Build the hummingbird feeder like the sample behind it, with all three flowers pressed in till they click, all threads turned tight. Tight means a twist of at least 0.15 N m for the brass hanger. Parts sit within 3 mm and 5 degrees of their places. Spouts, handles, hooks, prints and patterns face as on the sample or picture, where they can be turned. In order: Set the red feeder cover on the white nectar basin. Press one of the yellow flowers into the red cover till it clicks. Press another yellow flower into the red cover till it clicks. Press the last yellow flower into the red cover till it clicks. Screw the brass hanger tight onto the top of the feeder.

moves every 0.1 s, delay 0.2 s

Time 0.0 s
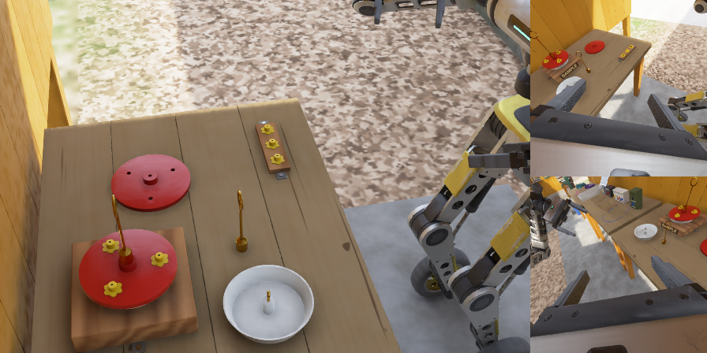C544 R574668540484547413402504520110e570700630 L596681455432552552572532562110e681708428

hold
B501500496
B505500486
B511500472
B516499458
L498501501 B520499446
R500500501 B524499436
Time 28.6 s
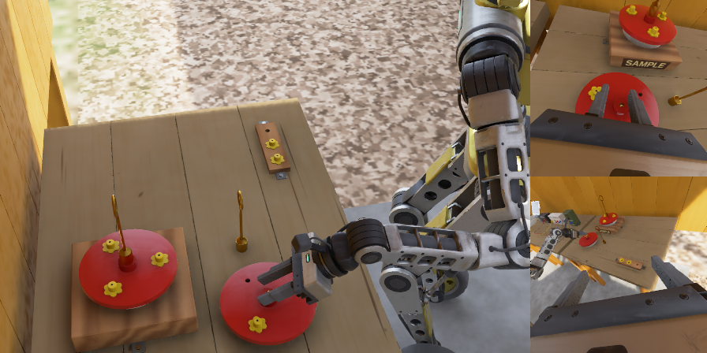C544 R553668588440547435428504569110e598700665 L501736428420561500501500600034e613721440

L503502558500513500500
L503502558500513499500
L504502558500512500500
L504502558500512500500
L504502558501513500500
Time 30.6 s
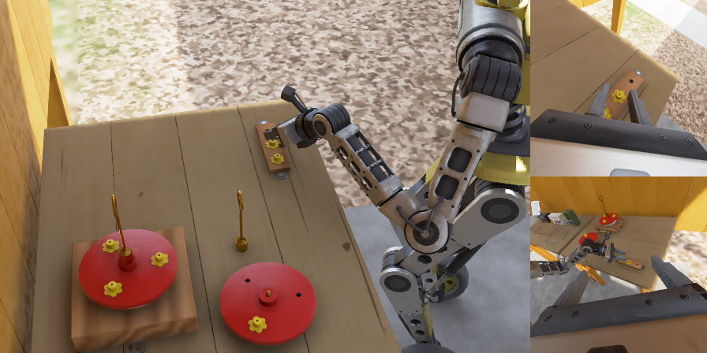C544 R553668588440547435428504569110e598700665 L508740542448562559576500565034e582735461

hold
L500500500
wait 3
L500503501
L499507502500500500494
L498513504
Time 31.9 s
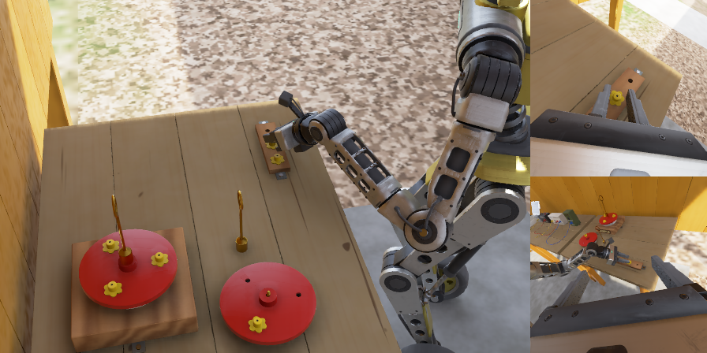C544 R553668588440547435428504569110e598700665 L507746545449561561576500565028e583737464

L500502501
hold
L500500500
L500500500500500500472
hold
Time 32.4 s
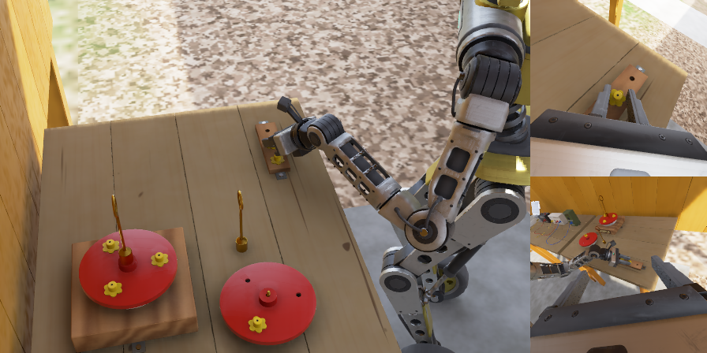C544 R553668588440547435428504569110e598700665 L506750546449561561576500565028e584738465

L500500500
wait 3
L500498500
L500495500
L499490500
L500487499
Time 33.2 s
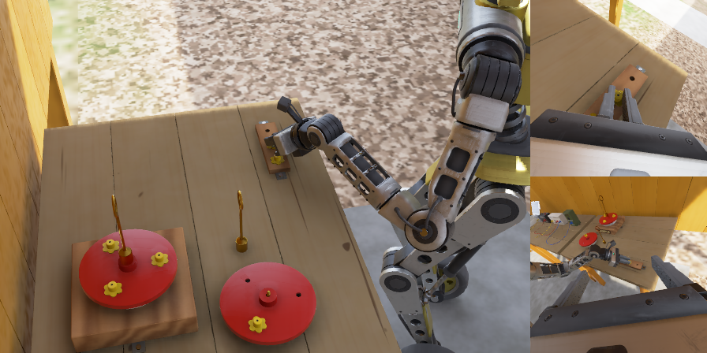C544 R553668588440547435428504569110e598701665 L506749546449561561576500565014e584738465

L501484495499499500500
L502484488499497500500
L505486476500493500500
L508490465500489499500
L510493454500485500500
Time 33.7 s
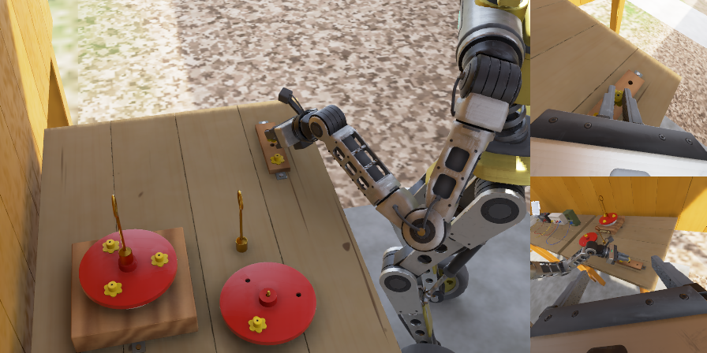C544 R553668588440547435428504569110e598700665 L507742544448561559575501566014e582736464

L511495446500483500500
L513496443500482500500
L512496442500482500500e544492483
L507496443500482500500
L501497443500482500500
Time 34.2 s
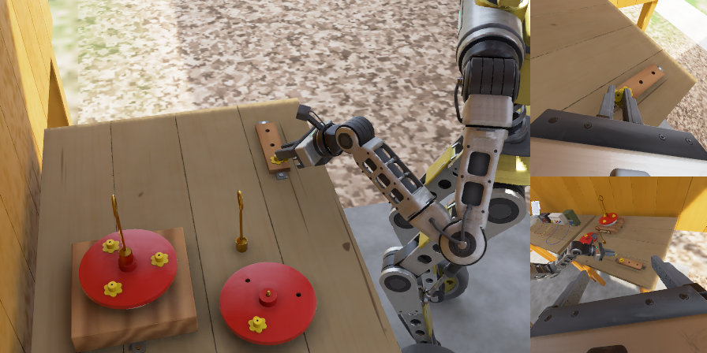C544 R553668588440547435428504569110e598701665 L513738519434561544555500583014e599732451

L492497444500482500500
L484496444500482500500
L478497445500481500500
L474497445499482500500
L473496446499482500500e485499498
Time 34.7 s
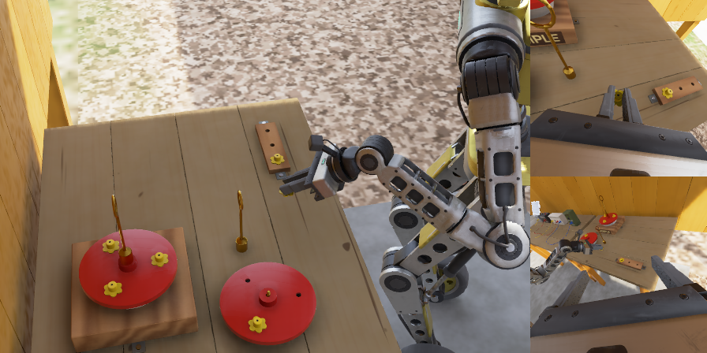C544 R553668588440547435428504569110e598701665 L512736489424561521526500597014e613730448

L473495447500482500500e482498497
L477496452500483500500
L480497458500486500500
L486498471500491500500
L492499484499494500500
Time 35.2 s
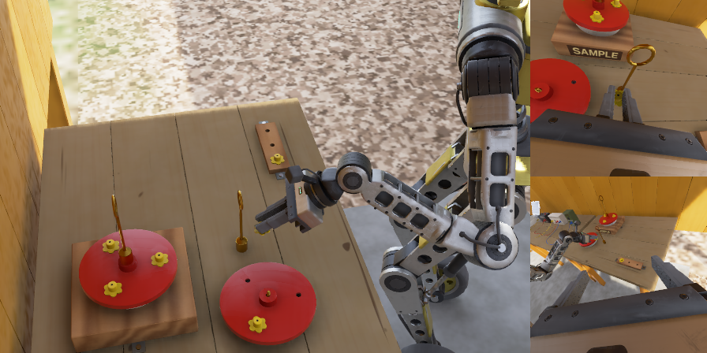C544 R553668588440547435428504569110e598701665 L499734461421562495494500600014e606729447

L497499492
L499500497500499500500
L499500498
hold
hold
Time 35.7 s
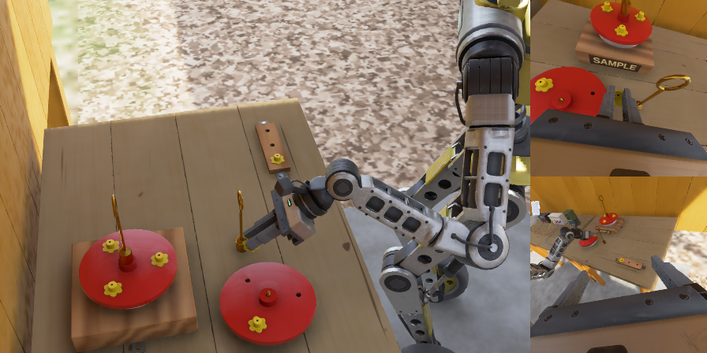C544 R553668588440547435428504569110e598700665 L495734452422562487483500599014e602729447

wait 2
L500501496
L499502491
L498505483
L497507477
L498510476
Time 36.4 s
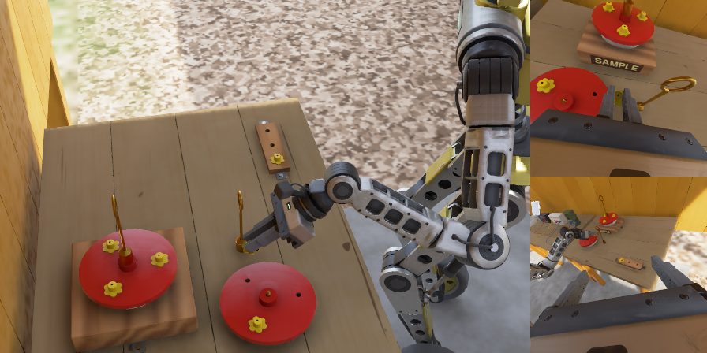C544 R553668588440547435428504569110e598701665 L494734450422562487484500599014e602729447

L498510479
L499509487
L499507493
L500507497
L500507499
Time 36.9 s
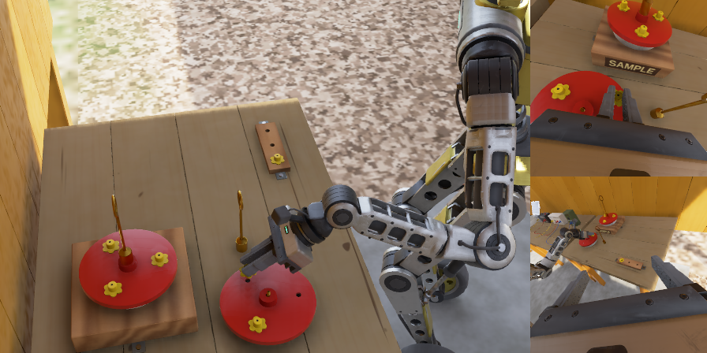C544 R553668588440547435428504569110e598701665 L493739440422562487484500599014e604727445

L500508500
L500508501
L500505501
hold
hold
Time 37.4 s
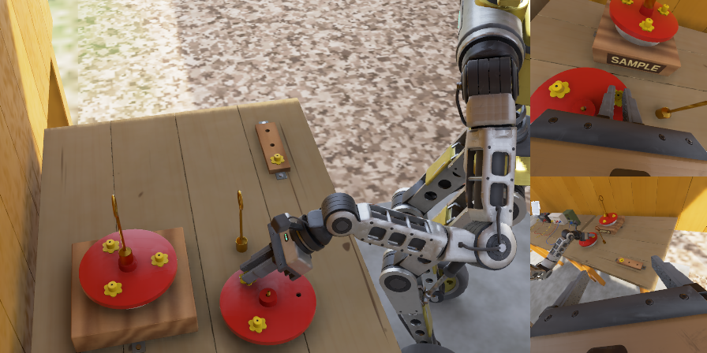C544 R553668588440547435428504569110e598701665 L493742439422562487484500599014e605728446

L500502500
L500504500
L500507500
L500509500500501500500
L500511500
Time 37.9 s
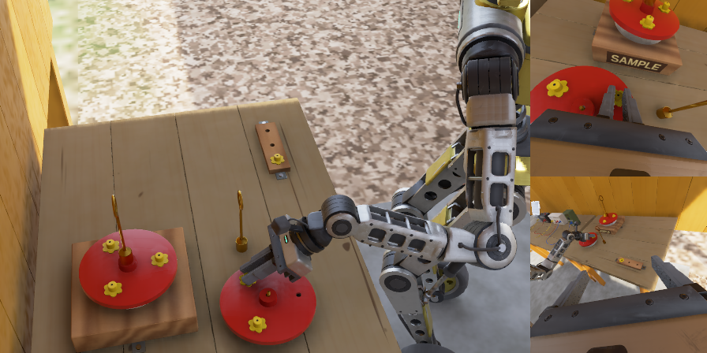C544 R553668588440547435428504569110e598700665 L493743439422561487484500599014e605729447

L500512500
hold
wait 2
L500510500
L500507500
L500504500
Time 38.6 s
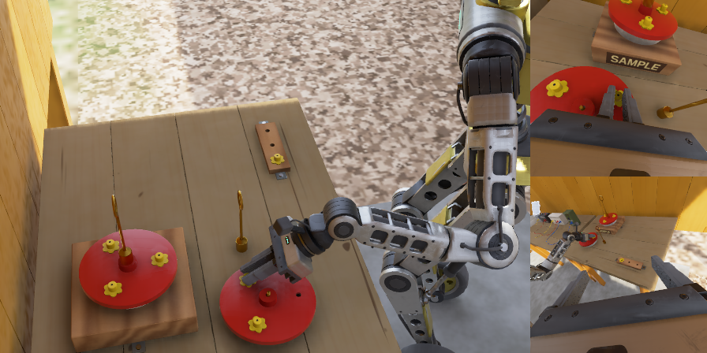C544 R554668588440546435428504569110e598701665 L493744439421559487484500599014e606729447

L500502500501500498520
L500501500
hold
hold
hold
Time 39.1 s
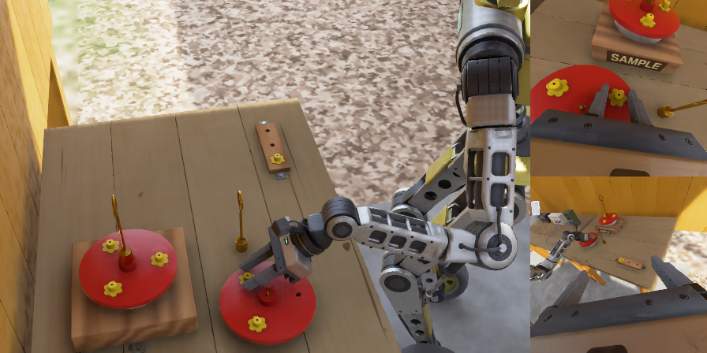C544 R553668588440547435428504569110e598701665 L493744439422561488484500599034e606729447

hold
L501497500
L502494501
L504488502
L505484504499501500500
L506483513499504500500
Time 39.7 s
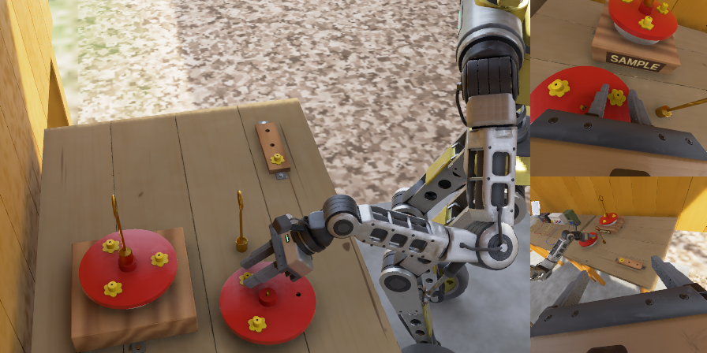C544 R553668588440547435428504569110e598700665 L494742440422561488484500599034e606729446

L508487525500507500500
L509493538500511500500
L509499549500514500500
L509502555500516499500
L510503557500517499500e501498499
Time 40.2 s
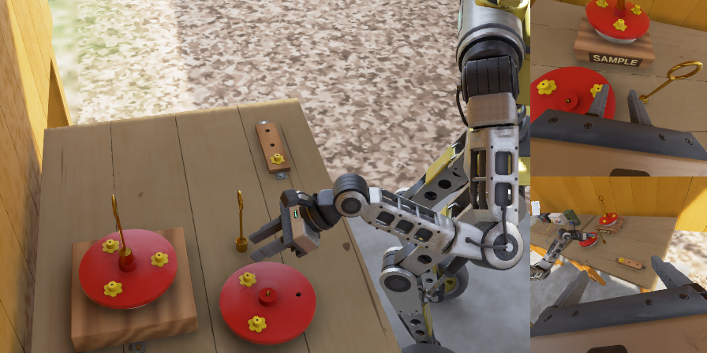C544 R553668588440547435428504569110e598700665 L497736452421561497497501600034e608727445

L510503557500517500500e499498498
L510503558501517500500
L510503558501517500500
L511503557500517500500
L511503557500517500500
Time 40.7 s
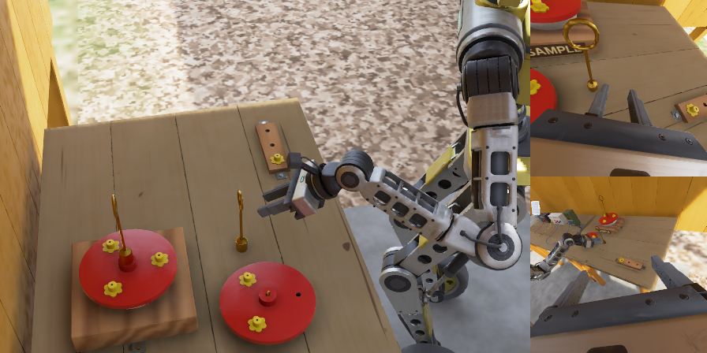C544 R553668588440547435428504569110e598700665 L503737486425562523530500595034e606728446

L511503557500517500500
L511503557500517500500
L512502556500517499500
L511502551501516499500
L509502543501513500500
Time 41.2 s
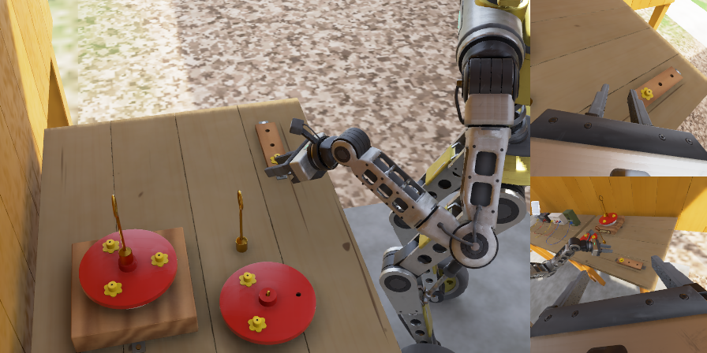C544 R553668588440547435428504569110e598700665 L508739513434562543555501583034e599730448

L506502529500509500500
L504501517500505500500
L502501508500503500500
L501500504
hold
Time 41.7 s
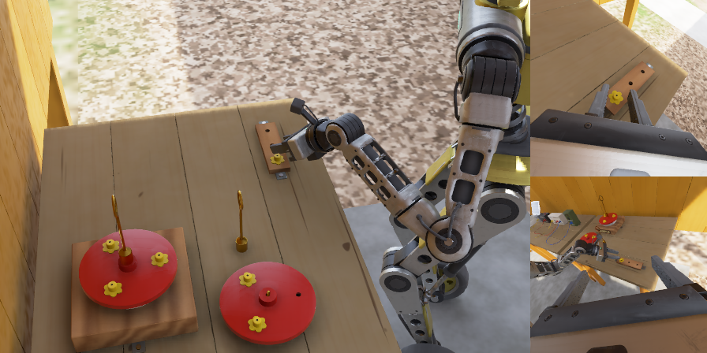C544 R553668588440547435428504569110e598700665 L511740530443562554569500573034e591732454

hold
L500500500
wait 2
L499503500
L498507501501500500494
L497513502
L496517503
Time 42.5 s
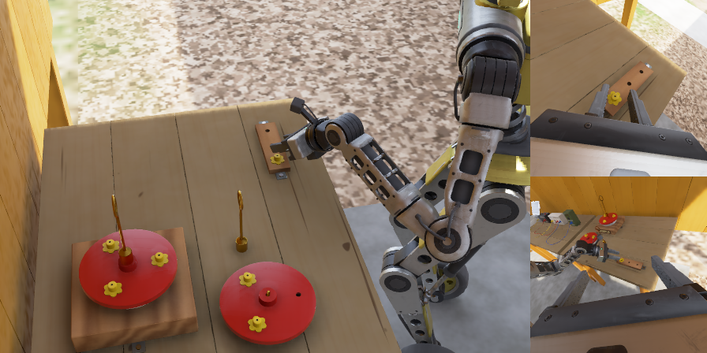C544 R553668588440547435428504569110e598701665 L511740531443562554569500572031e590733454

L496518503
L496516503
L497511502
L499506501
hold
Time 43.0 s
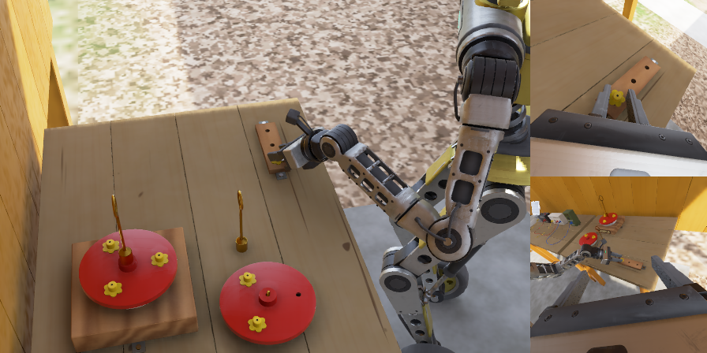C544 R553668588440547435428504569110e598700665 L509749532443562555569500572028e592735456

L500501500
L500500500500500500472
hold
hold
hold
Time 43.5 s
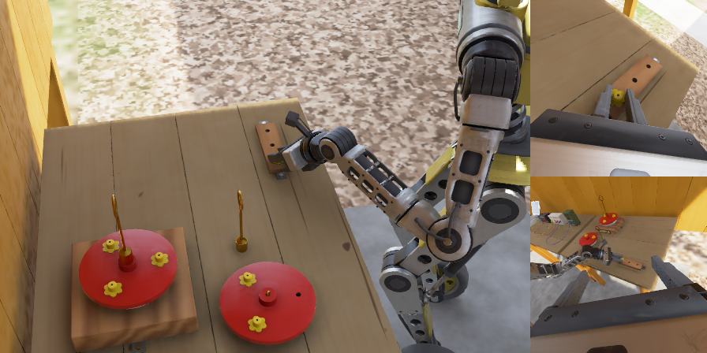C544 R553668588440547435428504569110e598700665 L509750533443562555569500572014e592735457

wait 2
L500498500
L500496500
L499491500
L500488499
L500485497500499500500
L500484493500498500500
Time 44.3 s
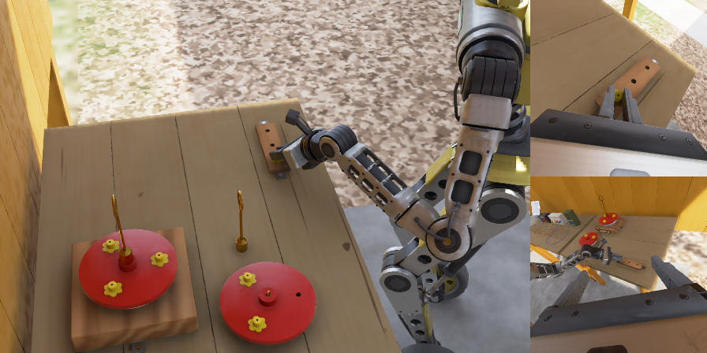C544 R553668588440547435428504569110e598701665 L509748533443562555569500572014e592735457

L500486483500494500500
L501489471500490500500
L502493459500487500500
L502495451500484500500
L502496448500482500500
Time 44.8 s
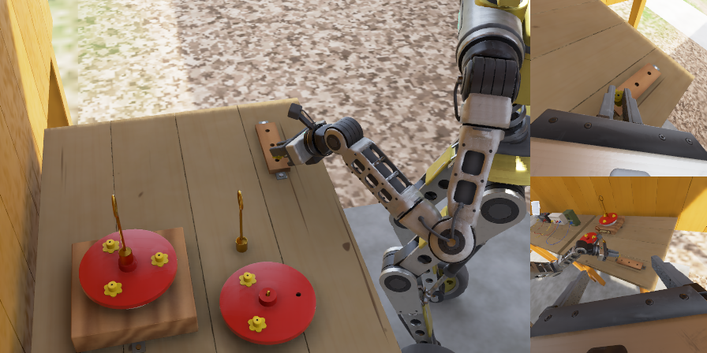C544 R553668588440547435428504569110e598701665 L509740525439562550563500578014e593733453

L502496447499482500500
L502496446499482500500
L503496446500481500500
L503496446500481500500
L503497445500481499500
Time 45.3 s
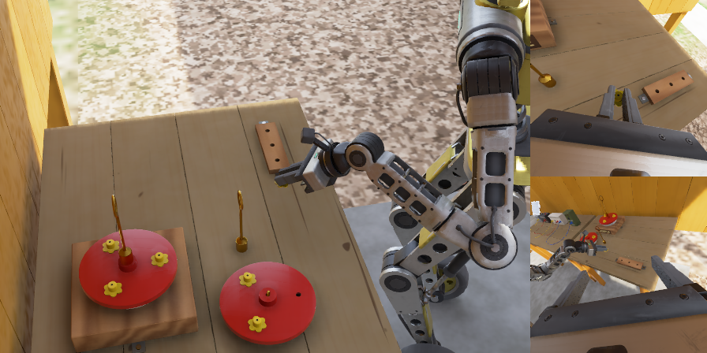C544 R553668588440547435428504569110e598701665 L511738495426562526534500594014e612729447

L503497445500482499500
L504496445500482500500
L504496446499482500500
L504496447499482500500e509500503
L504497451500483500500e506499502
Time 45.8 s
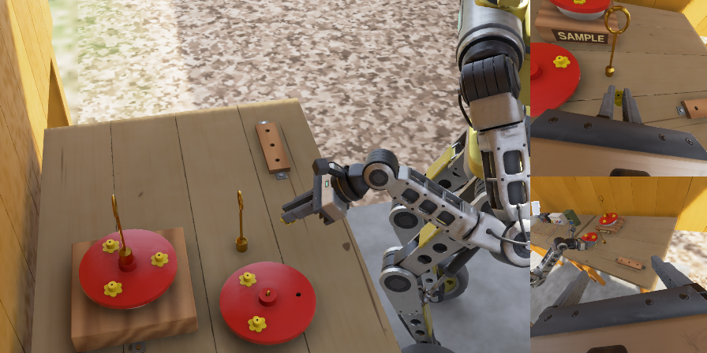C544 R553668588440547435428504569110e598701665 L513736469422562504504499600014e620729449

L504497458500485500500e504500501
L503498472500490500500
L501499484500494500500
L501500492
L500500496
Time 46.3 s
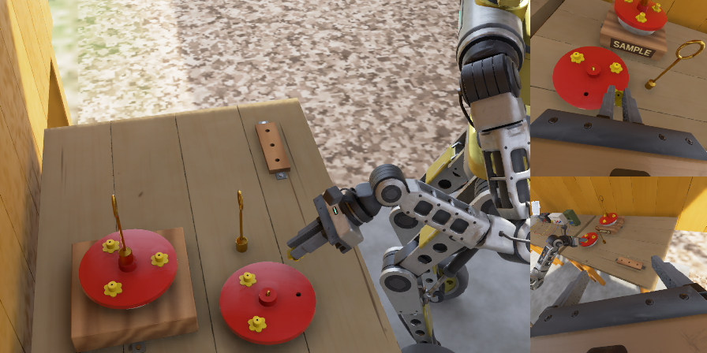C544 R553668588440547435428504569110e598700665 L515734445424562482476500597014e623729450

L500500499499500500500
hold
L500500500500500500500
L500500500
hold
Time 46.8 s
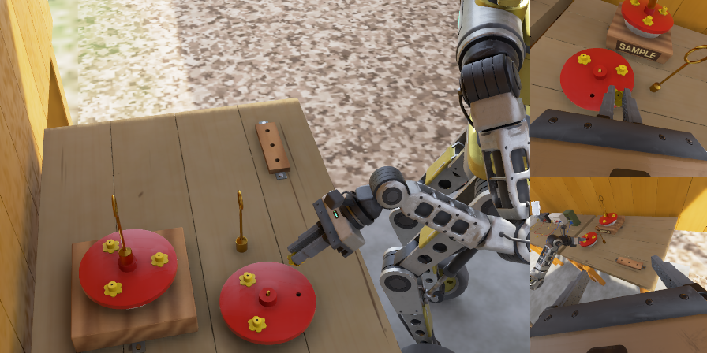C544 R553668588440547435428504569110e598700665 L516734444424562480474500597014e623729450

hold
L500501496
L501502491
L502504483
L502507477
L502510477
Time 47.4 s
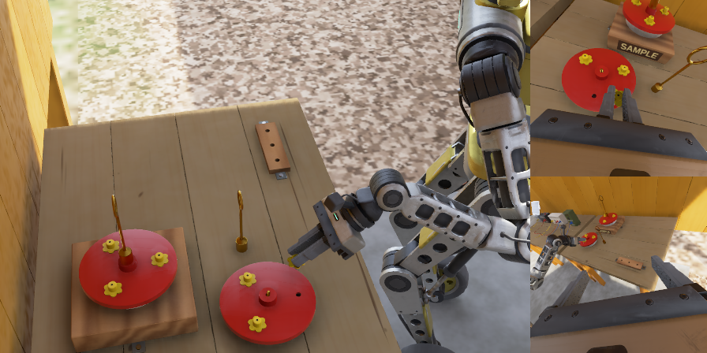C544 R553668588440547435428504569110e598700665 L516734442424562480475500597014e624729450

L502510480
L501508487
L501506493
L500507498
L500508499
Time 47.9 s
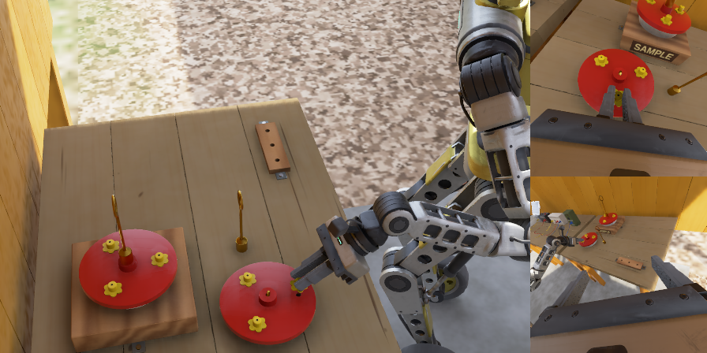C544 R553668588440547435428504569110e598700665 L517739432424562480475500597014e627727449

L500508500
L500507500
L500505500
hold
hold
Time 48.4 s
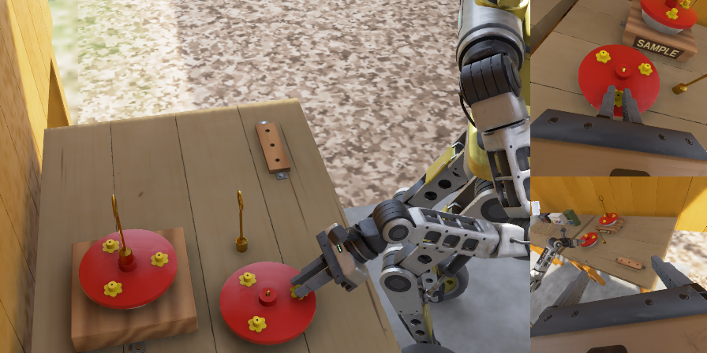C544 R553668588440547435428504569110e598700665 L517742431424562480475500597014e627728450

hold
L500502500
L500504500
L500506500
L500509500
L500511500
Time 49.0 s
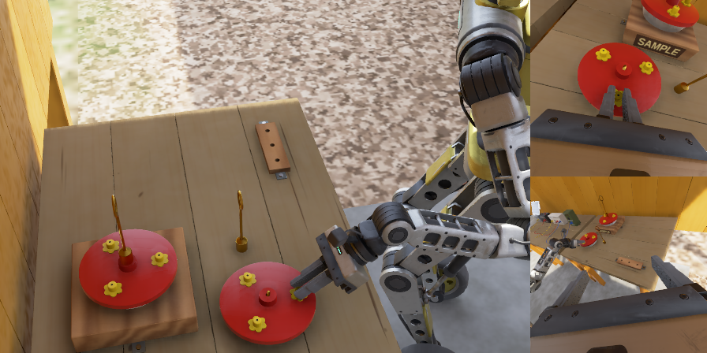C544 R553668588440547435428504569110e598700665 L517743431424562480474500597014e628728451

L501512500
hold
hold
hold
L500509500
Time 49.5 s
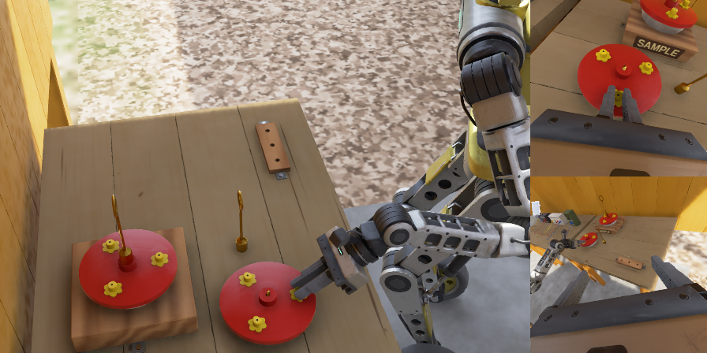C544 R553668588440546435428504569110e598701665 L517744431422560479475501597014e628729452

L500507500
L500504500
L500502500501500498520
hold
L500500500
hold
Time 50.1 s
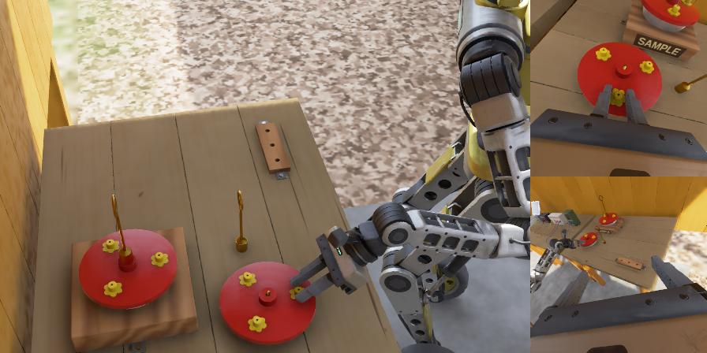C544 R553668588440547435428504569110e598701665 L517744431424562480474500597034e628729451

hold
hold
L501497500
L502493501
L503487501501499500500
L504482502501498499500
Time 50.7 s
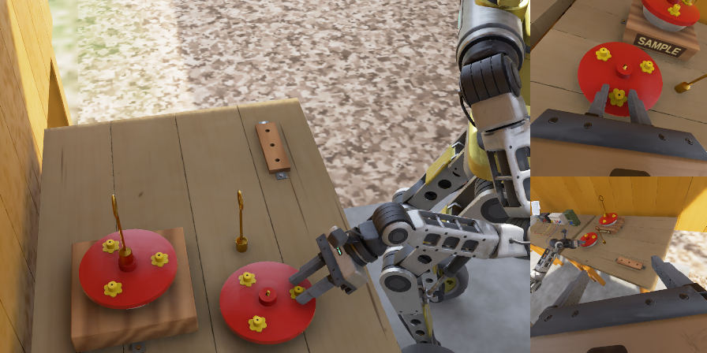C544 R553668588440547435428504569110e598700665 L517743431424562480474500597034e628728451

L503476502502496498500e494494490
L502472503504493497503e487493487
L499470504507490496500
L497470505508487495500
L496470505509485494500
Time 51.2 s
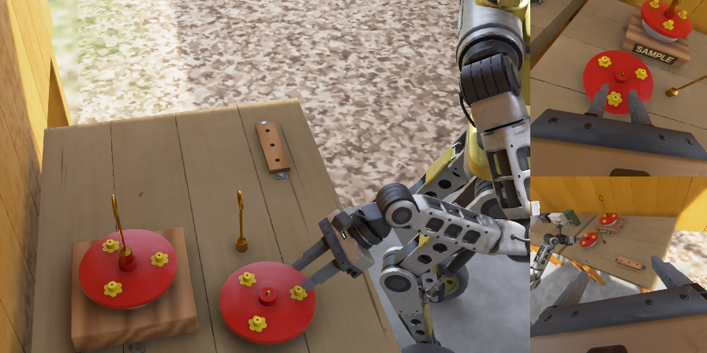C544 R553668588440547435428504569110e598700665 L519733432427564477469498595037e625726447

L496470505510484493500
L496470506510484493500
L497470506509484493503e464466478
L497470505509484493500e471455475
L497471506510484493500e474448477
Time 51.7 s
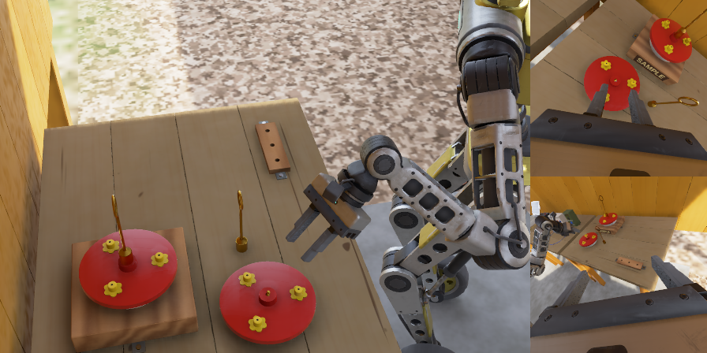C544 R553668588440547435428504569110e598700665 L517717435441576472444487582037e605719438

L494474509510484493500e474450483
L491478513510485494503e475452489
L487486517510485494500
L484493520510484494500
L482498522509484494500
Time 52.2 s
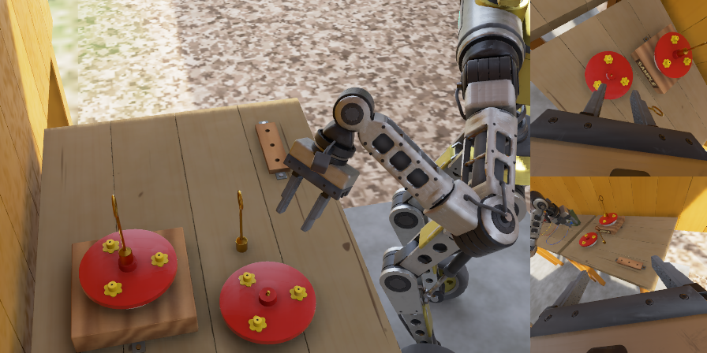C544 R553668588440547435428504569110e598700665 L513702440461588472420483557043e588688427

L481500525509484494500
L480501526510484493500
L479501526511484494504
L479504526510485494500
L480507525510485494500
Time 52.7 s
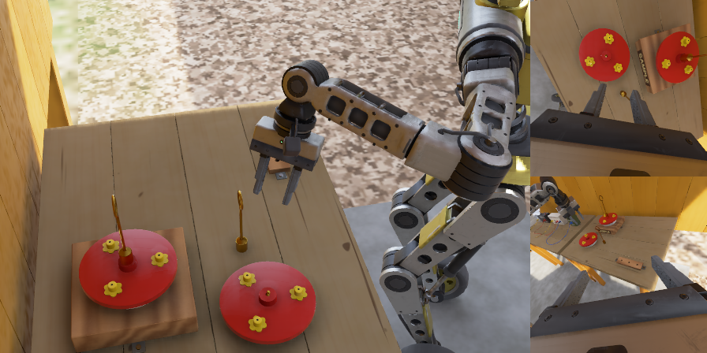C544 R553668588440547435428504569110e598700665 L504701451478595478406486530043e580660430

L482511524510485494500
L484515522510485494500
L486518519509486495500
L488518516508488496500
L493513510505492497500
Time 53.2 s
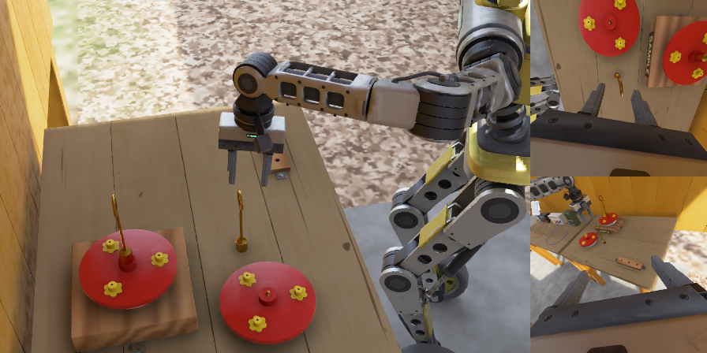C544 R553668588440547435428504569110e598700665 L494706465496600493400495497047e563647445

L496507505503496498500
L498503503502498499500e498505500
L499501502501499500500
L500501500
hold
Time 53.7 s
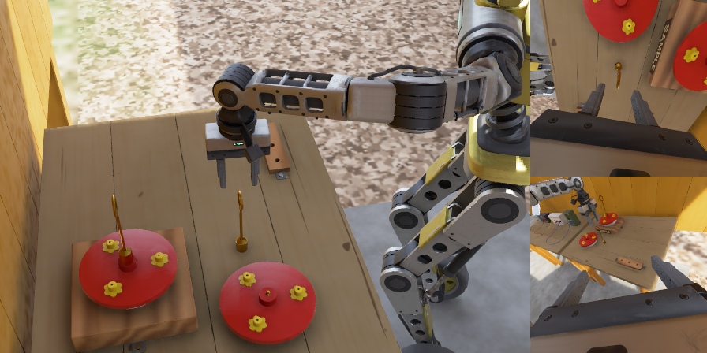C544 R553668588440547435428504569110e598700665 L490711469500600500401500486047e559648447

hold
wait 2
L500504499500498500500
L501509498500496500500
L502519497500495500500
L502528497500495500472
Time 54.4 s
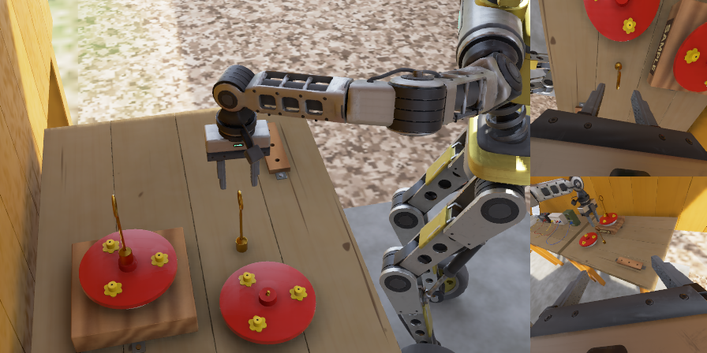C544 R553668588440547435428504569110e598700665 L491712469500600500401500484047e559649447

L501537497
L500541498500498500500
L500537500
L500529500e494505504
L500519500e496501504
